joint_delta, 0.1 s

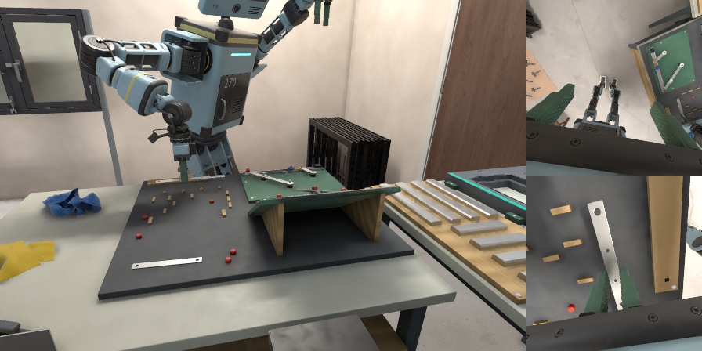R joints 90 109 -108 121 76 -60 155, 211 -538 67, 0 0 -100, -64 77 0, 16. L joints 142 0 -87 46 -64 115 -126, 483 17 556, 0 0 -100, 0 -100 0, 110. Torso joints 482. Base. Camera 849 -1254 445, -41 83 -38, 90 44 0

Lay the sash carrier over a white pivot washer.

R500499500498502501498484 L500497499495499501498500 B500474519
